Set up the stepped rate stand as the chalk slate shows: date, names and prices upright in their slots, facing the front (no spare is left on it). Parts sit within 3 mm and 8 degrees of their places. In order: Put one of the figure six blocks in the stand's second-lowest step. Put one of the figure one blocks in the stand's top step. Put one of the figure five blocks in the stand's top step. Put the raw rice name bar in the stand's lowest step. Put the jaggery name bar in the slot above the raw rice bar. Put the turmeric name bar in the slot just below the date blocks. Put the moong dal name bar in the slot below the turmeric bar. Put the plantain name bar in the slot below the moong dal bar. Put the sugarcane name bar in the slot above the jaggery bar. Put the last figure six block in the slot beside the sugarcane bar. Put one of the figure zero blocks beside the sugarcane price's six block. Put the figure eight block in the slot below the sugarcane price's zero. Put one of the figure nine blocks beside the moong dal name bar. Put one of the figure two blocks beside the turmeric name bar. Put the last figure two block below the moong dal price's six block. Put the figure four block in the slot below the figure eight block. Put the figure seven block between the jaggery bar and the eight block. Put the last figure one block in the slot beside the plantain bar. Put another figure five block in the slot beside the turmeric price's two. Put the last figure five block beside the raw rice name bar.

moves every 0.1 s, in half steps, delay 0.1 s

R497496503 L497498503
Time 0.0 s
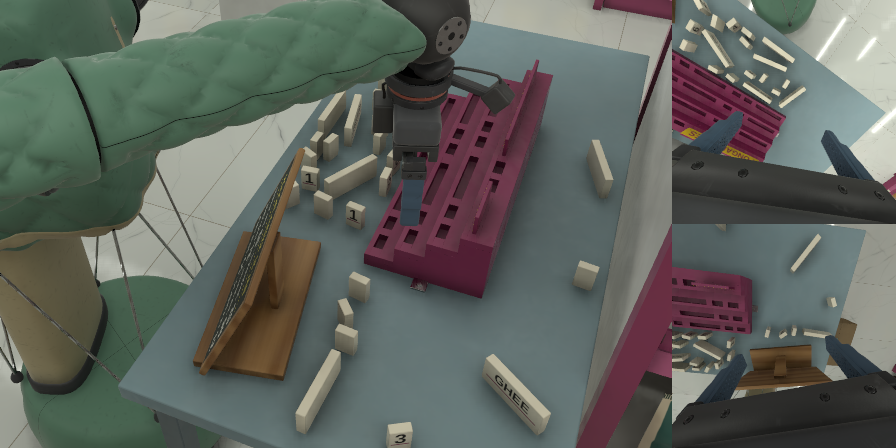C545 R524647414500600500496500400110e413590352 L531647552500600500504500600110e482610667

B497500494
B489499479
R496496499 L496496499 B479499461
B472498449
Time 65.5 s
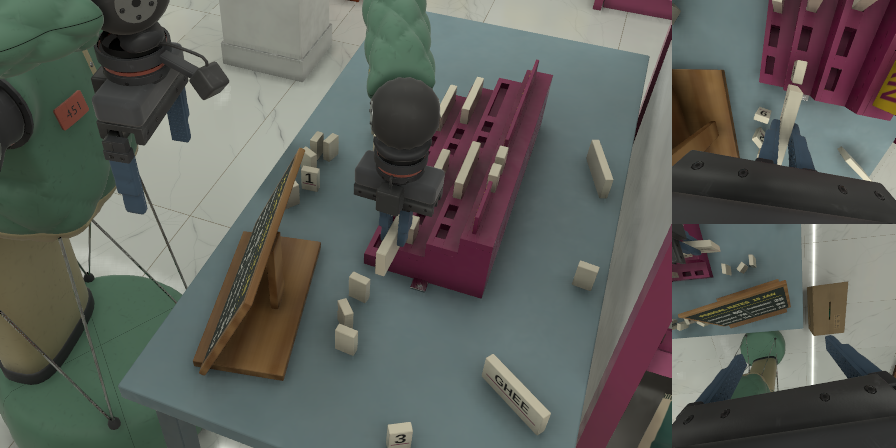C545 R456633404500600500477500403110e344593348 L527691442500600499592500460013e511607568

L562482616502498499500e504502589
L560482616e500504586
L559482614e499508584
L562484617e498514587
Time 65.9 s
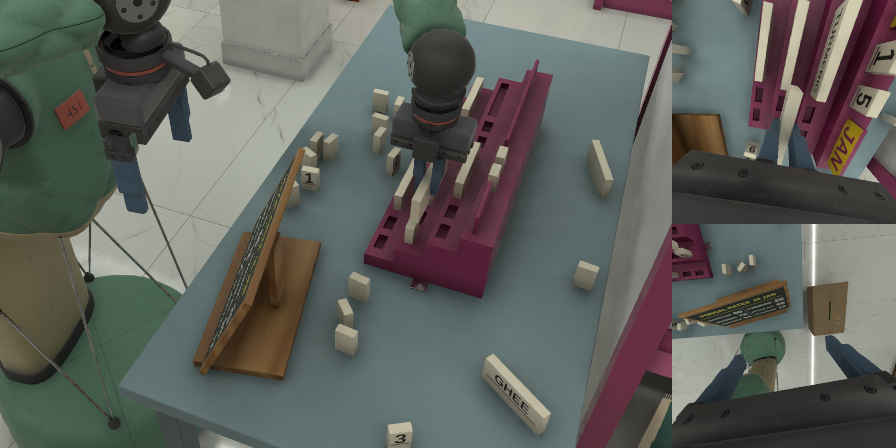C545 R456633404500600500477500403110e343594348 L540688466500600500592500461013e510607590

L561482615500498500500
L562484617
L562482617
L563482618
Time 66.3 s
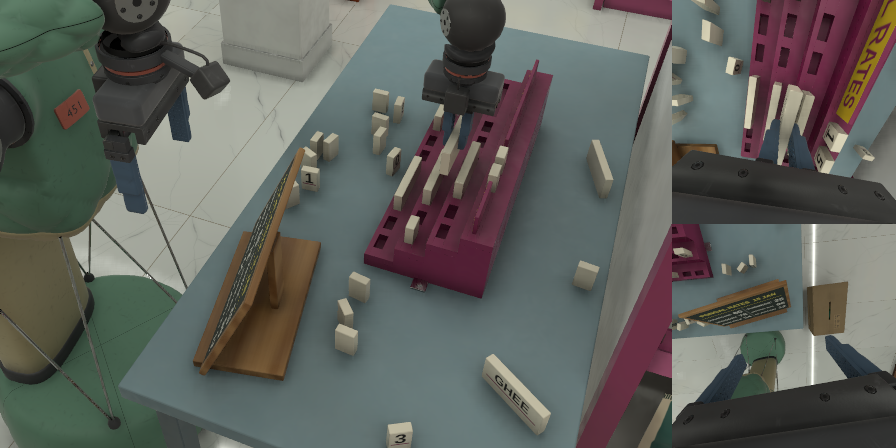C545 R456633404500600500477500403110e343594348 L553686490500600500593500462013e508610609

L560482616e487516568
L560484616500498500500e486516562
L561486615e486520559
L561492615e489526556
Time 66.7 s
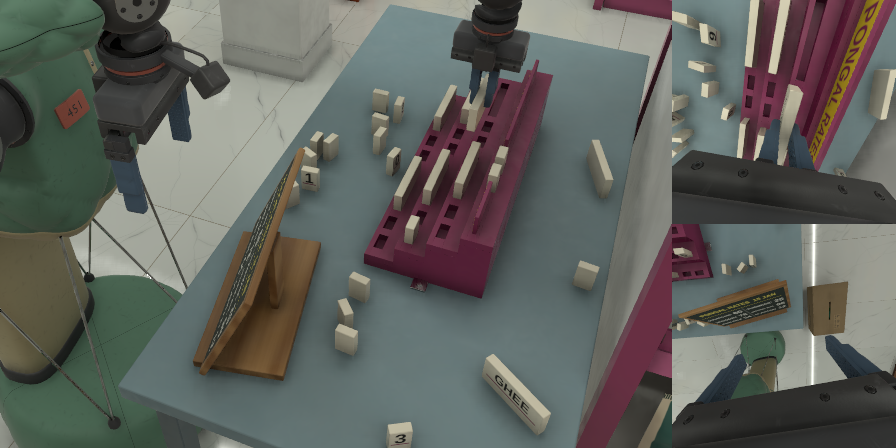C545 R456633404500600500477500403110e343594348 L567683514500600499593500463013e504613626

L552512599
L541534580
L523546547
L507540516502500499500
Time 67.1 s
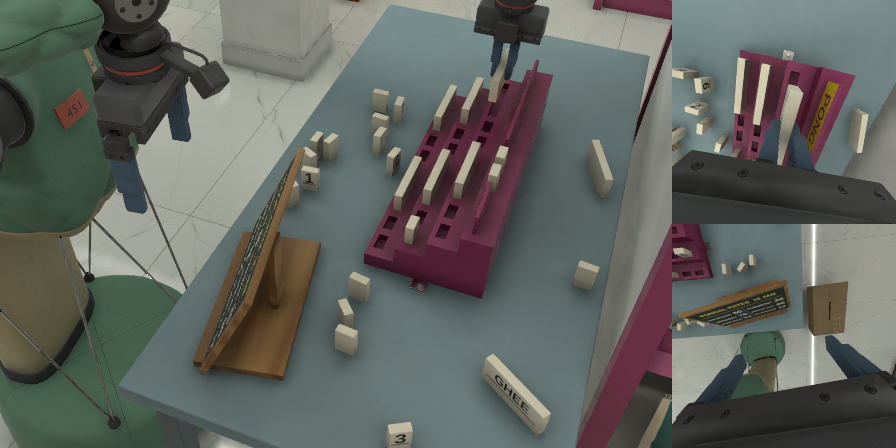C545 R456633404500600500477500403110e343594348 L577687532500600499593500463013e502618635

L499520503
hold
L497496502
hold
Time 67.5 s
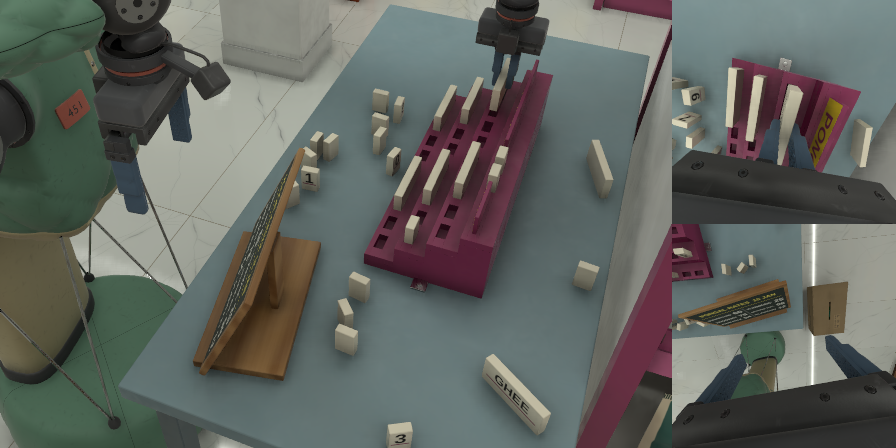C545 R456633404500600500477500403110e343594347 L577691533500600500593500463013e503619635

L499500503
L499502503
L498506501
L498514501
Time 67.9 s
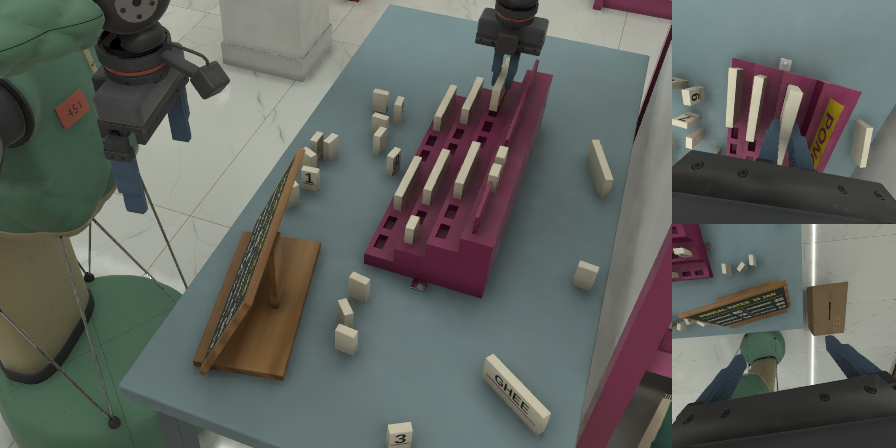C545 R456633404500600500477500403110e343594348 L577692533500600500593500463013e503620635

L498520501
L498520504
L498516504
hold
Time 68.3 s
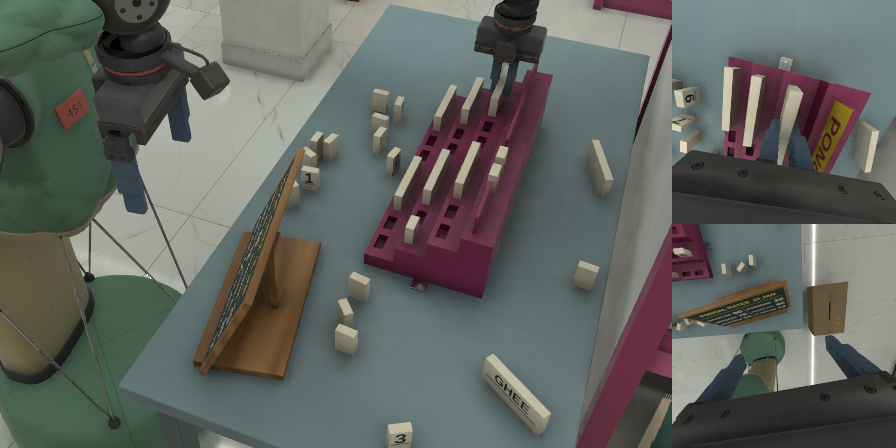C545 R456633404500600500477500403110e343594348 L577696533500600500593500463013e504622635

hold
L498498501
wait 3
L499498503500500500514
hold
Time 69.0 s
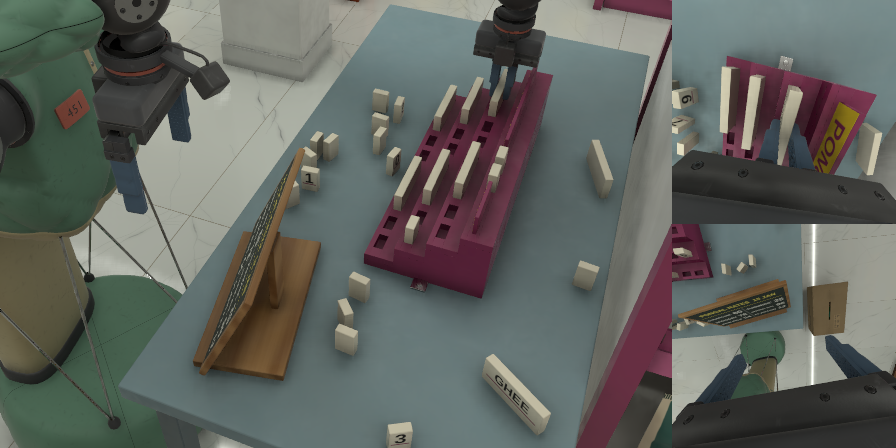C545 R456633404500600500477500403110e343594348 L577697533500600500593500463013e504622635

hold
hold
L498484504
L498458504e498484489
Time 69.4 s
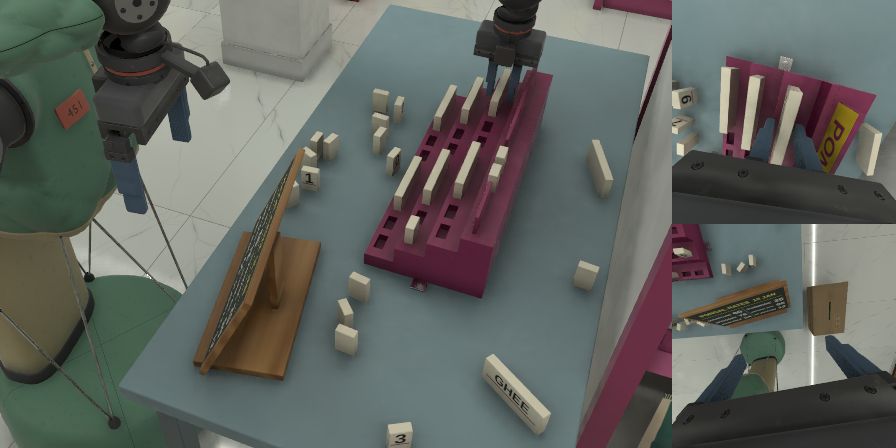C545 R456633404500600500477500403110e343594348 L577697533500600500593500463027e504622635

L482442509499506498500
L453442519499516498500
L428464531500538500503
L415494537500564500500
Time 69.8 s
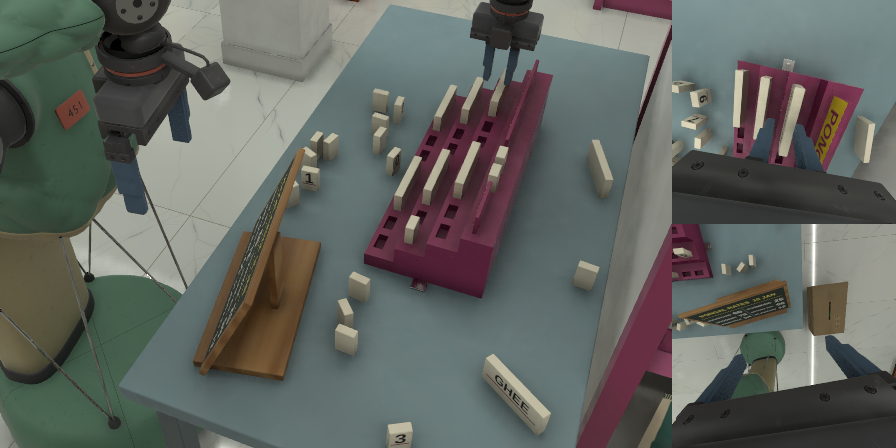C545 R456633404500600500477500403110e343594348 L571687535501600500590499456027e498618641

L414520535501582502500e478528557
L412528536501590502500e477530555
L416524534500592500500e477530551
L414524535500592500500e474536555
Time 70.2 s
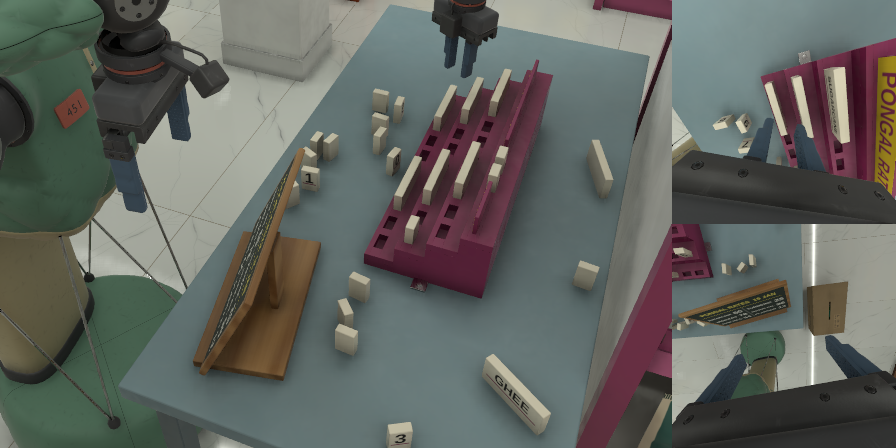C545 R456633404500600500477500403110e344594347 L554691542501600500550500413030e492623655

L415522534501590502500e476534549
L414524535501592502500e475536548
L416526534500582500500e472534547
L419530532500564500500e473534544
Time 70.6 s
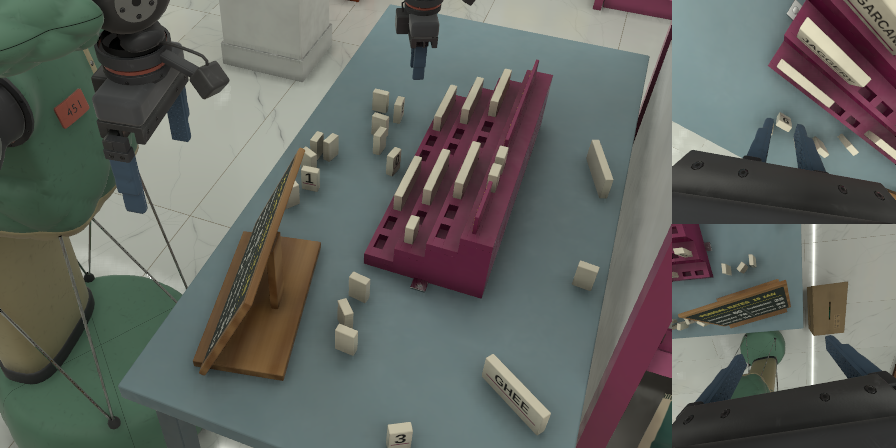C545 R456633404500600500477500403110e344594347 L536696549501600500487500401030e485630666

L434534525499542503500e480528533
L461536516499522503500
L487526505
L496512500
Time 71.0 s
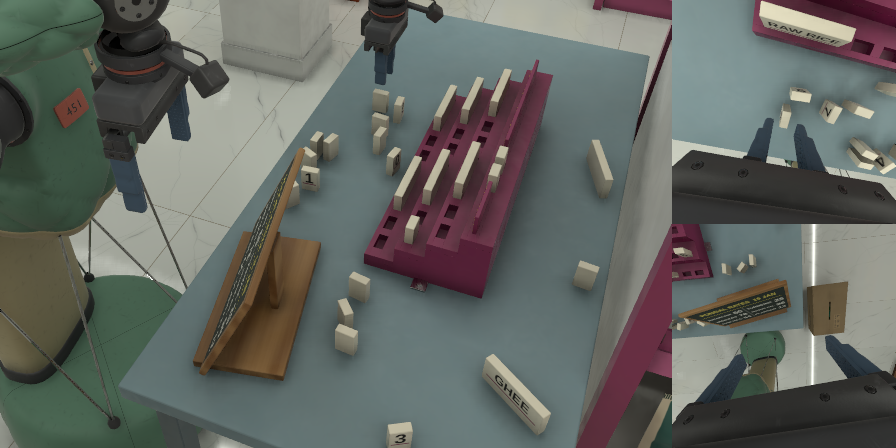C545 R455633404500600500477500403110e344594347 L525703554500600500461500408030e482635671

hold
hold
hold
hold
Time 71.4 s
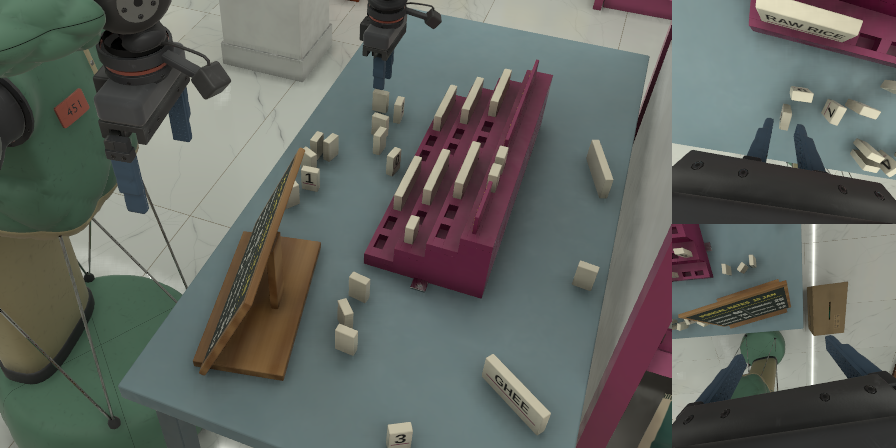C545 R456633404500600500477500403110e344594347 L525704554500600500462500408030e482635672

hold
hold
L497498499
hold
hold
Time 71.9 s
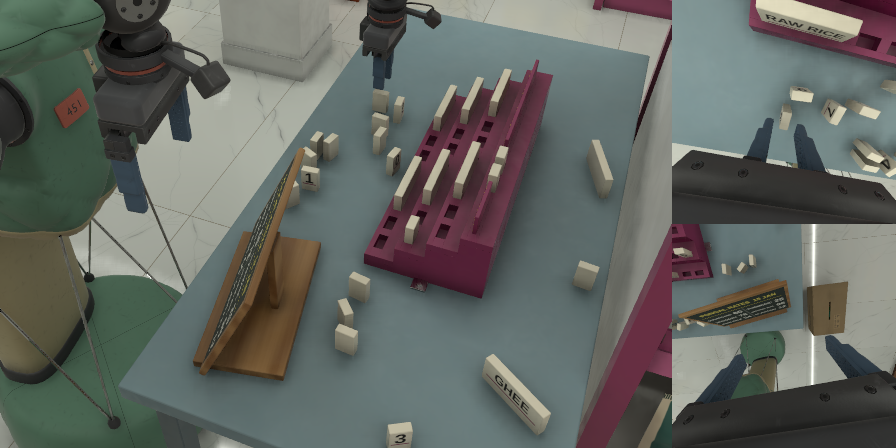C545 R456633404500600500477500403110e344594347 L525704553500600500462500408030e482635671

hold
L497510499
L498524497
L498536497
L497538499
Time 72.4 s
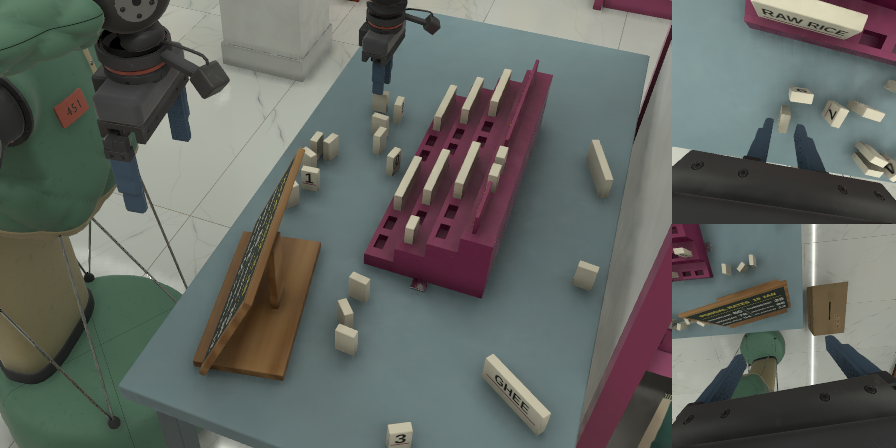C545 R456633404500600500477500403110e344594347 L525709553500600500462500408030e483636671

L497536502
L499526503501500497470
L498512501
L498504501500500500500
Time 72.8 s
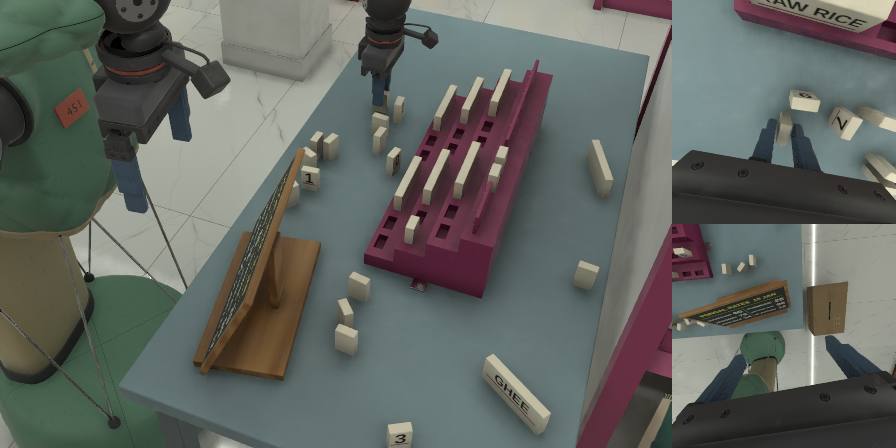C545 R456633404500600500477500403110e344594347 L525715553501600500462500408013e484639671

L498500501
L498496501e505494492
L498474501e500484496
L501444497500498500500
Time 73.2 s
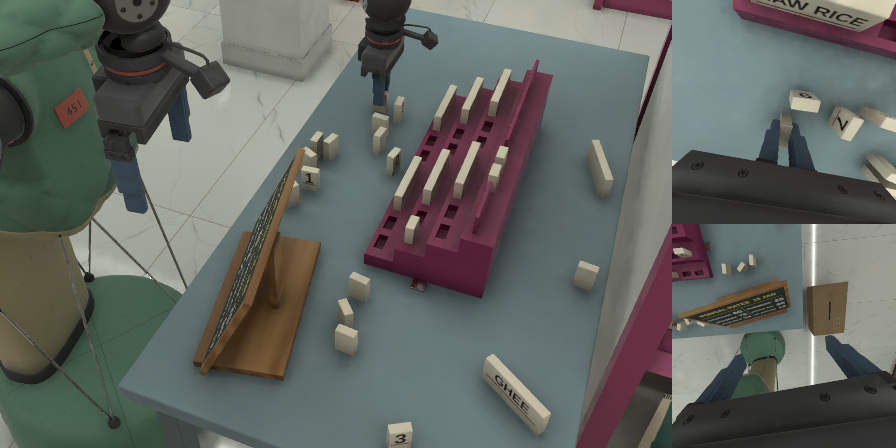C545 R456633404500600500477500403110e344594348 L525713553500600500462500408013e484637671

L518414483500490500500
L538406466500476500500
L555426448500450500500e539450437
L567454437500426500500e549452422
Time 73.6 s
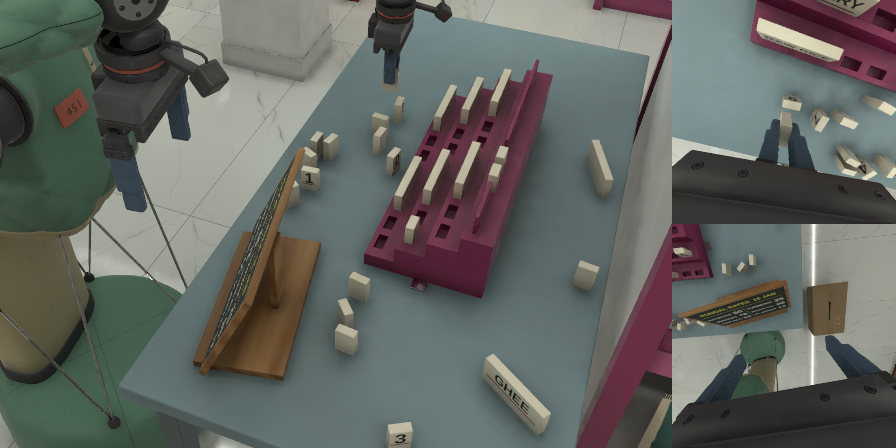C545 R455633404500600500477500403110e344594348 L532697547500600500479500402013e487630664

L573470431500412500500e553456413
L572478434500410500500e548464413
L572478436499408498500e544466413
L569478436499410498500e541468413
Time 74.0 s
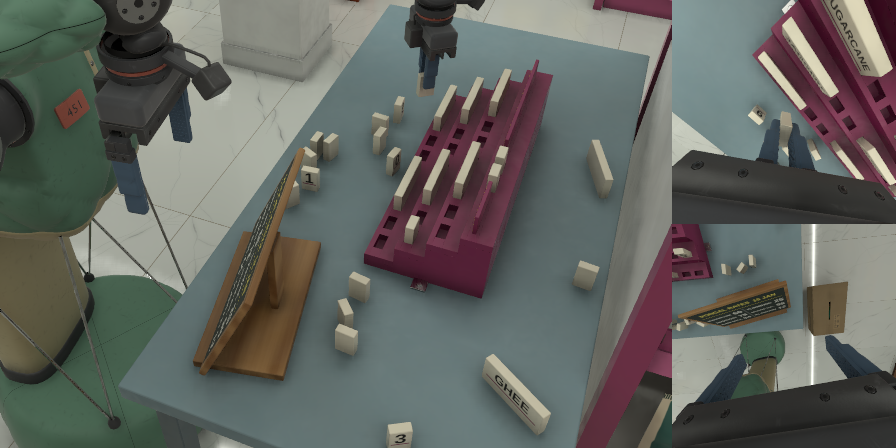C545 R456633404500600500477500403110e344594348 L547692532499600500542500409013e496621647

L569478436499408498500
L571480435500410500500
L572484436502426499500
L568490439499444498500
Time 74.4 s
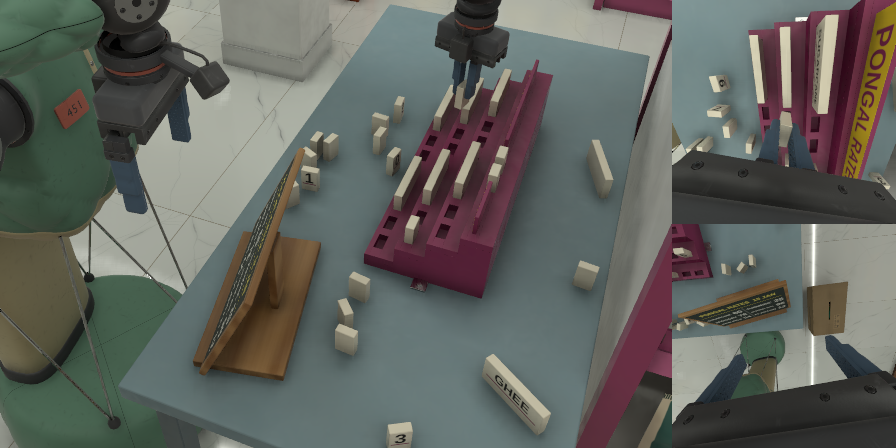C545 R456633404500600500477500403110e343594348 L562688518499600500587501450013e504615629

L546508461499470498500
L522520482499488498500
L504518500
hold
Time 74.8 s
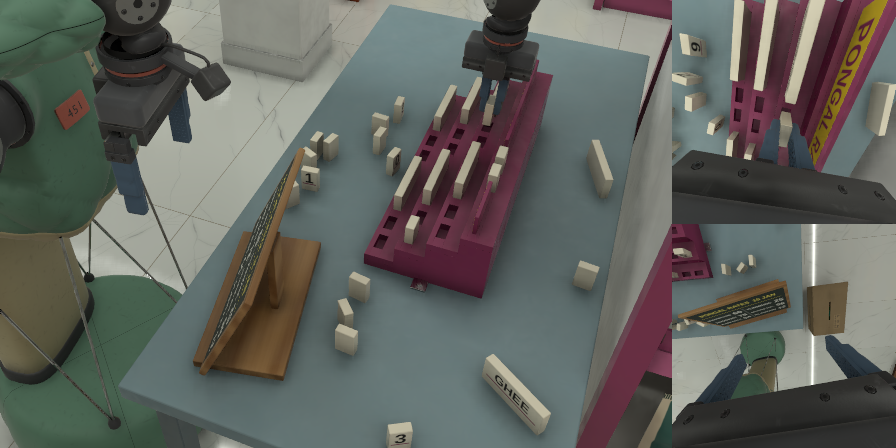C545 R456633404500600500477500403110e343594348 L569691512500600500593500463013e507616622

hold
hold
R498498501 L500502500
L501506502
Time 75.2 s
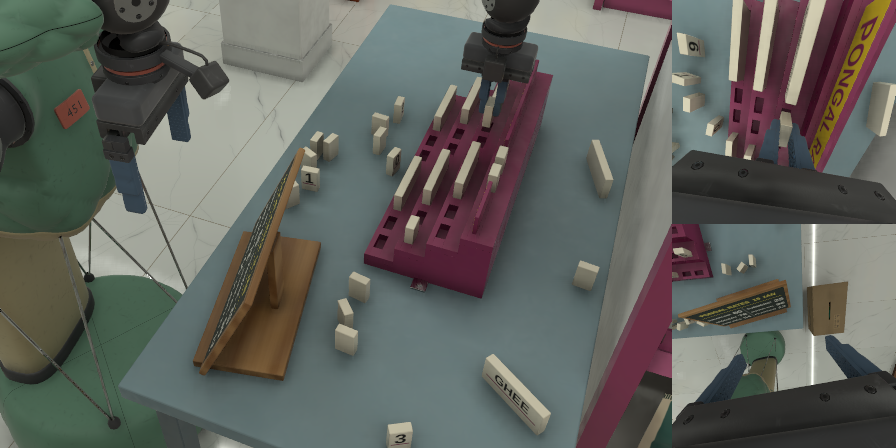C545 R455633404500600500477500403110e343594348 L569692512500600500593500463013e507616621

L499514503
L498518504
L497520502e509510488
L498516501e509510488
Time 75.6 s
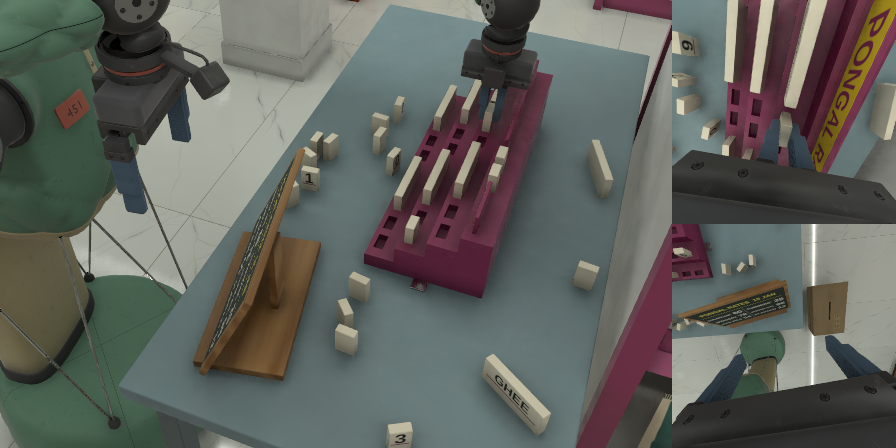C545 R456633404500600500477500403110e343594348 L569696512500600500593500463013e508617621

Le507508489
L498500501
hold
hold
L499500503498500501514
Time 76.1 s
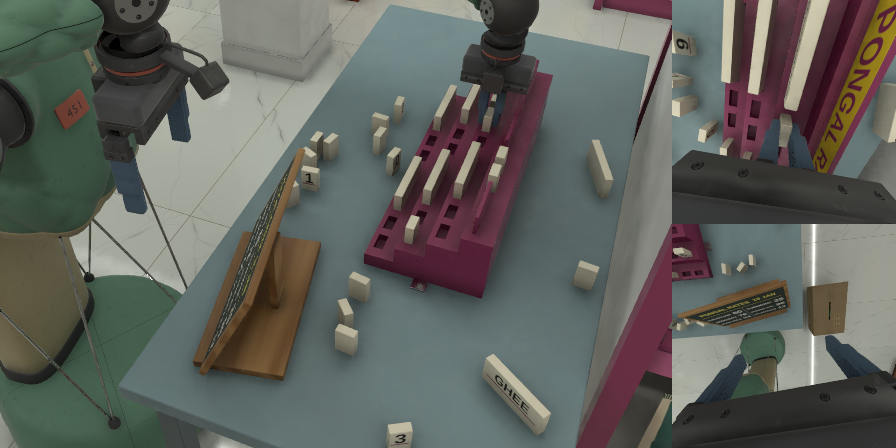C545 R455633404500600500477500403110e343594348 L569697512500600500593500463013e508617621

hold
hold
hold
L497496502
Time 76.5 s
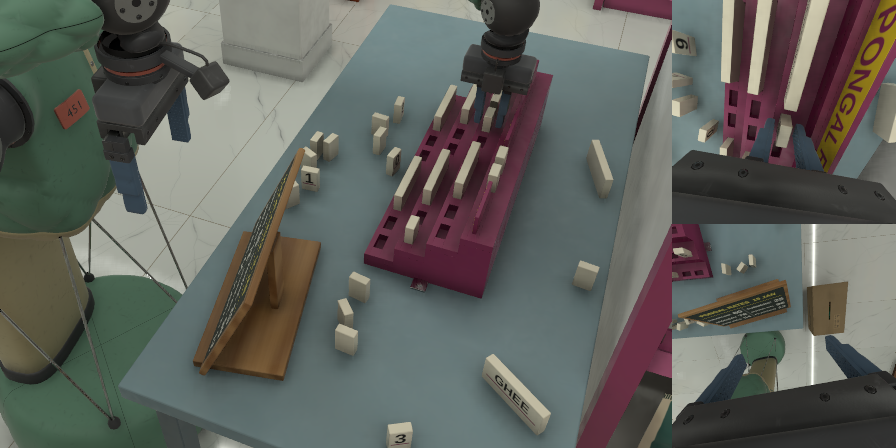C545 R456633404500600500477500403110e343594348 L569697512500600500593500463027e508618621

hold
L497484502
L499464503
L481450500
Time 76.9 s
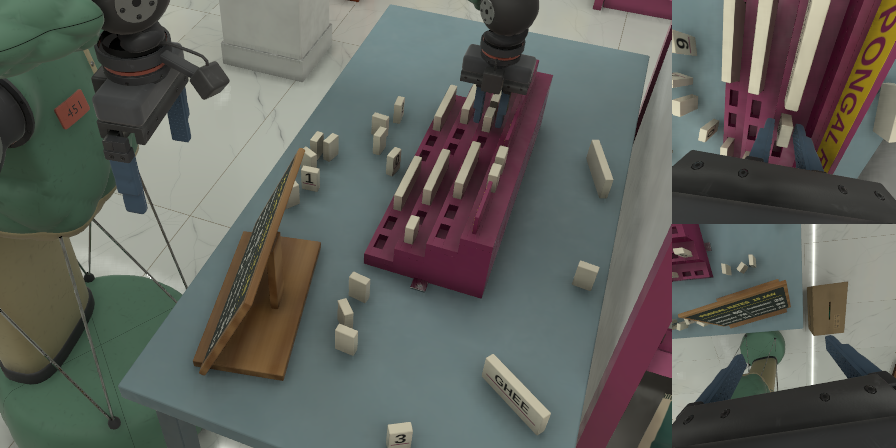C545 R456633404500600500477500403110e343594348 L569695512500600500593500463027e507617621

L449448496500504500500
L416472492500508500503
L396508490500512500500e492490510
L388536488500516500500
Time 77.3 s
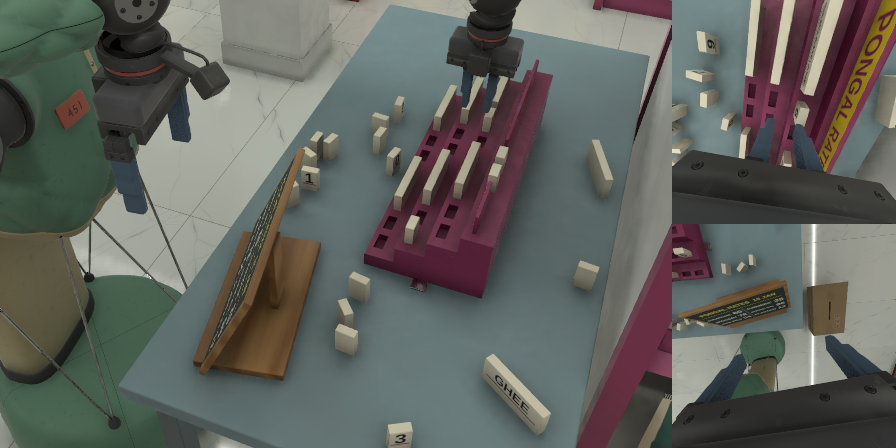C545 R455633404500600500477500403110e343594348 L557688511500600500591500459027e504612625

L387544486500518500500
L393546489500516500500
L411544490500512500500
L436540494
